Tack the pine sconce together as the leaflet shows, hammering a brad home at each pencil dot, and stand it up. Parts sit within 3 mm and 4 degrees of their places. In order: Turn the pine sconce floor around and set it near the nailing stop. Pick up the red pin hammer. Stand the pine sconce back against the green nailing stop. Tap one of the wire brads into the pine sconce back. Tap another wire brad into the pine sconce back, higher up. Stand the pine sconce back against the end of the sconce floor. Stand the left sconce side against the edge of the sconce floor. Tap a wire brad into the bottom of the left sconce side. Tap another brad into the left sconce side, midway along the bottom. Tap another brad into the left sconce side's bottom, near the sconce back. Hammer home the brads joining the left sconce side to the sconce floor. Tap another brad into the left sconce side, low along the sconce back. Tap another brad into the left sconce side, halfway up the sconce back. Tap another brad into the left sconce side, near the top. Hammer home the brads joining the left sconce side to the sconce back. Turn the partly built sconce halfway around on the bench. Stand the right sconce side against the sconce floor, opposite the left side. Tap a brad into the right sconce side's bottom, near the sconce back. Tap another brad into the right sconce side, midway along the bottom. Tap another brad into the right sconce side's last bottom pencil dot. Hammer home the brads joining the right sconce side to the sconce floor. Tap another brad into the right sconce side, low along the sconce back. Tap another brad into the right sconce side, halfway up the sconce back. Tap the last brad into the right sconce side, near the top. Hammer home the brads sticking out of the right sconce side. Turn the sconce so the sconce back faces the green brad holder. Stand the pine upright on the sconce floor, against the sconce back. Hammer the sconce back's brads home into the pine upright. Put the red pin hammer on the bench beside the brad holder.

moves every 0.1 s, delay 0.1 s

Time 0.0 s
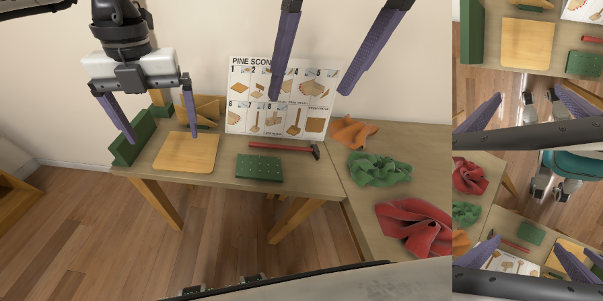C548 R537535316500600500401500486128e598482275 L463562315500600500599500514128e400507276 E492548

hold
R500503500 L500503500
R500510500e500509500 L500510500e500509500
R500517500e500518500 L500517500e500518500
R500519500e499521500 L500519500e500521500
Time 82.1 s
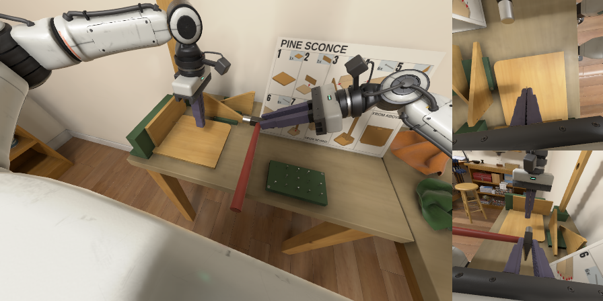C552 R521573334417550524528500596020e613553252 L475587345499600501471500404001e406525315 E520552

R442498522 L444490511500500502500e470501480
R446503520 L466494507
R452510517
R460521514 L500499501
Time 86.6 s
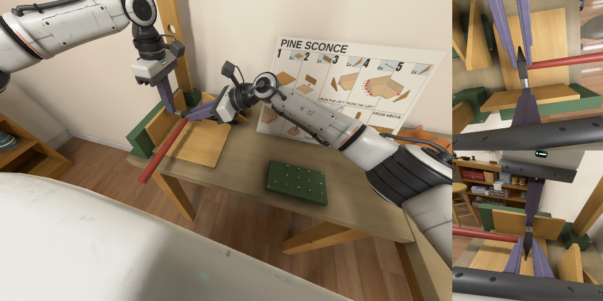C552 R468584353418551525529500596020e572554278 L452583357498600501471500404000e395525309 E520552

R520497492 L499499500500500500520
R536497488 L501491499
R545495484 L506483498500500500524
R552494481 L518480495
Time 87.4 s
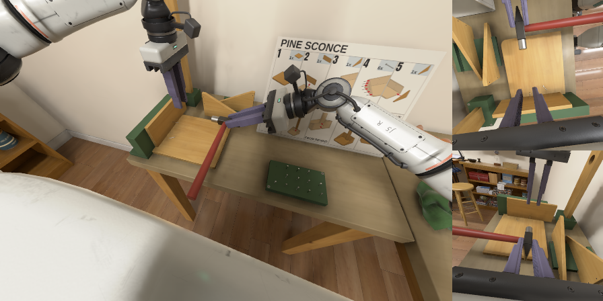C552 R504580340417549525528500596020e600556264 L465573353499600501471501404024e402521312 E520552

R555494480 L507497497
R555495480 L500500499499500499500
R555494480 L499500500
R556494479
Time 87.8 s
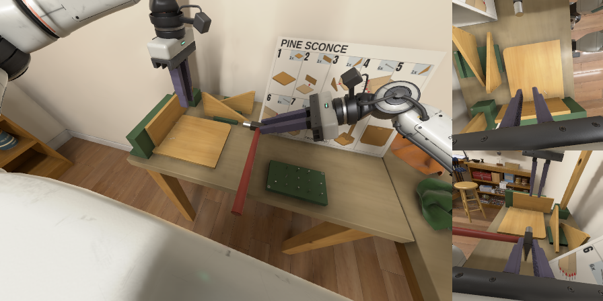C552 R528578331417549525528500596020e614556249 L469571352500600500471500404024e406520314 E520552

R552494481
R531496488 L500500500
R510499496
hold
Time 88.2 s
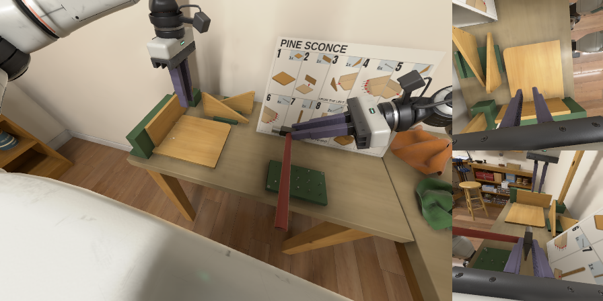C552 R545576325417549525528500596020e622555237 L469571352500600500471500404024e405520314 E520552

hold
R520498493e506495489 L484500490500487500497e483498490
R539497486e511493479 L469500480500474500496
R545496482e511494476 L465500476500471500500
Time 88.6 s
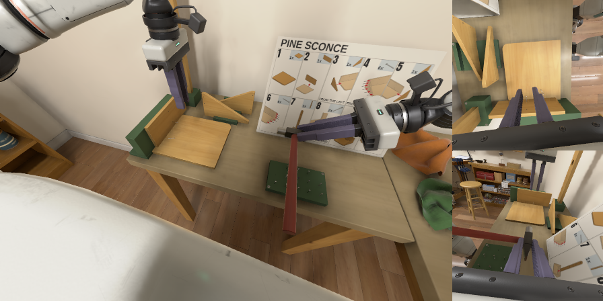C552 R551576323417550525528500596020e623554235 L464571349500600500484500401024e403520312 E520552

R541498484 L468505479499474500500
R526499491 L480518487499484500500
R508499497 L493531495499494501500
L499537500
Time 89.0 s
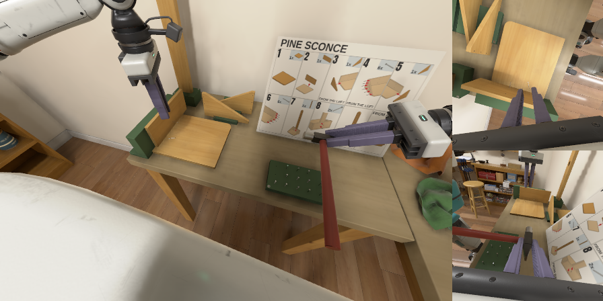C552 R565575318417549525528500596020e627552227 L453576342501600501516501401020e390523304 E520552

L500538500
L500538500
L500535500e498507499
L500521500
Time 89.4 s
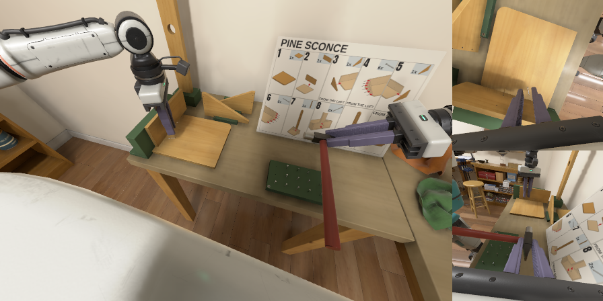C552 R565575318417550525528500596020e627552227 L453593342500600500516500401020e389528304 E520552

hold
hold
hold
L500505500
L500510500
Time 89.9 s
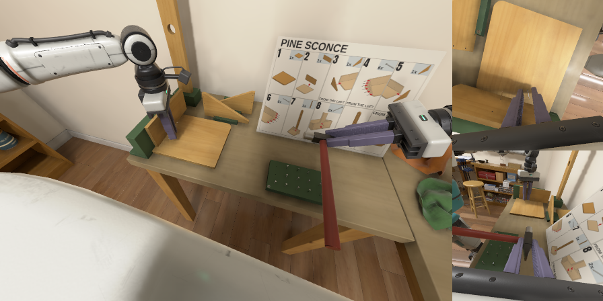C552 R565575318417550525528500596020e627552227 L453597342500600500516500401020e388529303 E520552

L500509500
L500506500
hold
hold
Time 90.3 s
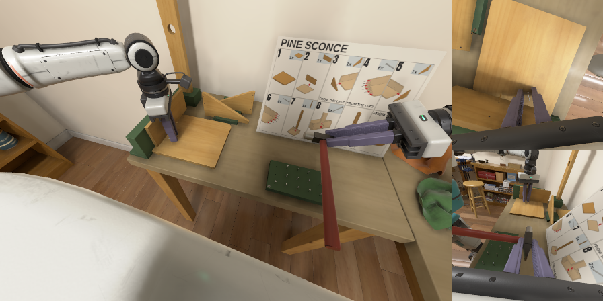C552 R565575318417550525528500596020e627552227 L453600342500600500516500401020e388530303 E520552

L500500500500500500480
hold
hold
hold
hold
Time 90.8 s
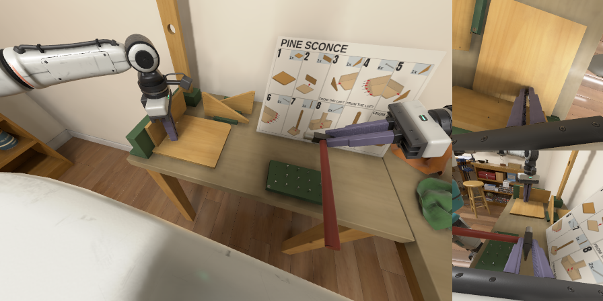C552 R565575318417550525528500596020e627552227 L453600342500600500516500401002e388530303 E520552

hold
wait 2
L510491496
L522483493
L536487489
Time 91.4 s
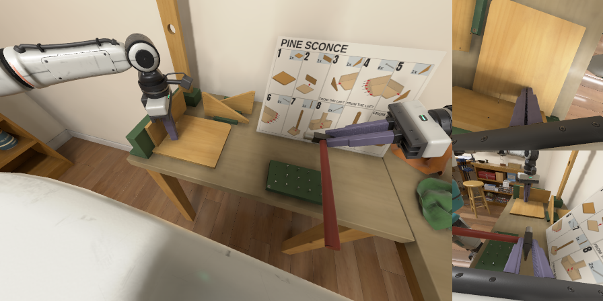C552 R565575318417550525528500596020e627552227 L455599341500600500516500401002e389530304 E520552

L546495486
L549500485e534494522
L549500485e536493520
L550500485e540495519
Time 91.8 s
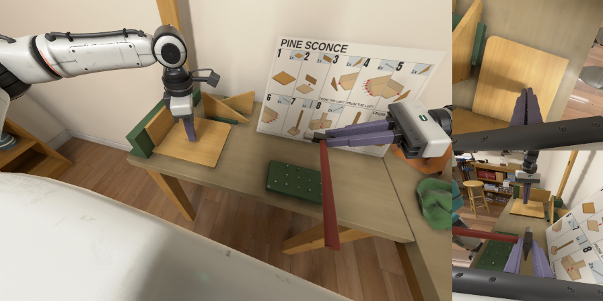C552 R565575318417550525528500596020e626552227 L473596335499600500516500401002e402527313 E520552

L550500485
L550500484
L549500485
L547500487500502499500
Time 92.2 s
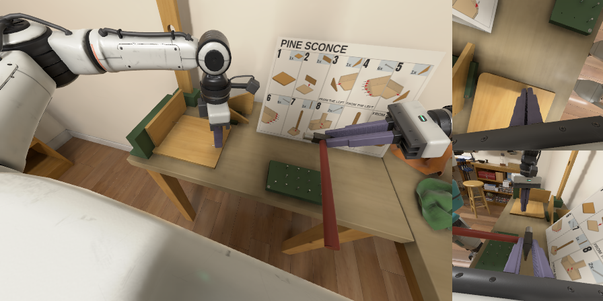C552 R565575318417550525528500596020e627552227 L495596329499600500516500401002e421526321 E520552

L544502492500506499500e539497504
L536506505500515499500e533500502
L528509517501524499500
L521511521501527499500
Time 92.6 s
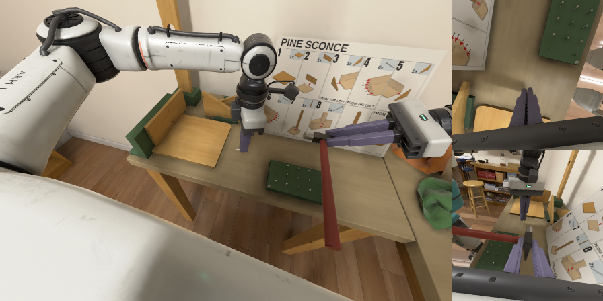C552 R565575318417550525528500596020e626552227 L514597326499600500504500400002e440525323 E520552

L517511520501524499500
L510511512500514499500
L503511505500505500500
L500507501501501500500
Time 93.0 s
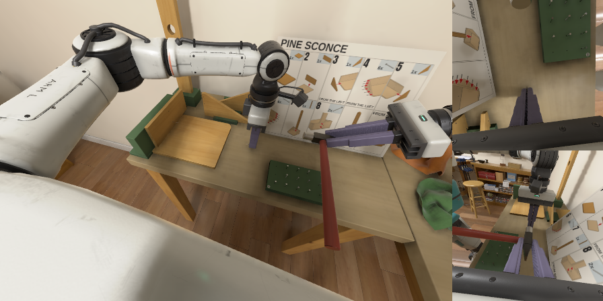C552 R565575318417550525528500596020e626552227 L522602334500600499472499404002e448530323 E520552

hold
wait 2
L500500500500500500510
L500500500500500500506
L500500500500500500508
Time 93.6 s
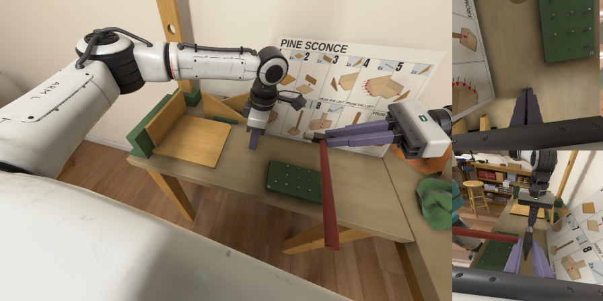C552 R565575318417550525528500596020e627552227 L522604334500600500471500404002e448531323 E520552

hold
hold
hold
hold
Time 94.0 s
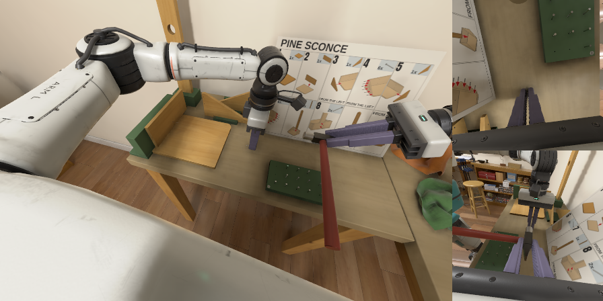C552 R565575318417550525528500596020e627552227 L522604334500600500471500404006e448531323 E520552

hold
L496500501
L490500503
L489501504
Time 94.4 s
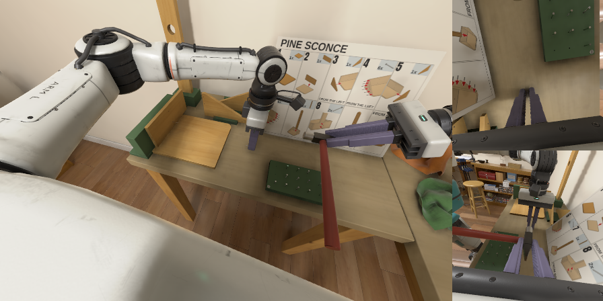C552 R565575318417550525528500596020e626552227 L521604334500600500471500404010e447531324 E520552

L494502502
hold
hold
L498502500500500500490
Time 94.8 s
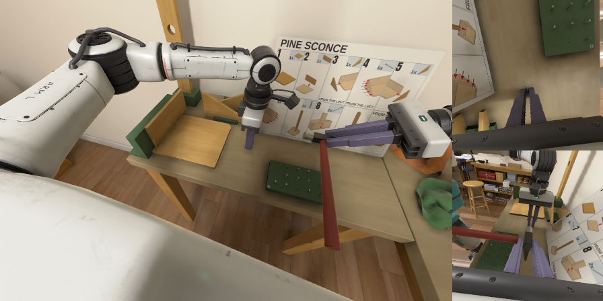C552 R565575318417550525528500596020e626552227 L519604335500600500471500404010e444531324 E520552

hold
hold
hold
L500502501
